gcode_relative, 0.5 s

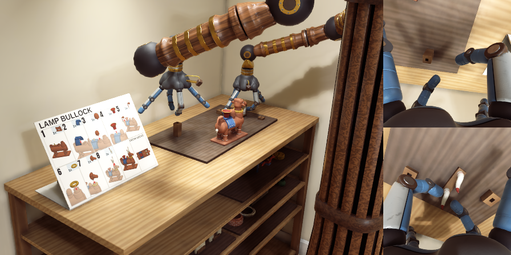R 726 -360 909, 0 1 -100, 100 2 0, 28, tips 0 -24 163, 146 0 157, 0 23 163, -146 0 158. L 699 118 1011, 0 0 -100, -92 40 0, 53, tips 0 36 166, 144 0 159, 0 -36 166, -146 0 158. Base. Camera -652 1270 1654, 68 -63 -37, -67 -74 2

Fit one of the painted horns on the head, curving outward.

T1 G91 G1 X-0.1 Y-0.1 Z-11.7 A0.0 B0.0 C0.0 S27.6
T2 G91 G1 X0.0 Y0.0 Z0.0 A0.0 B0.0 C0.0 S53.4
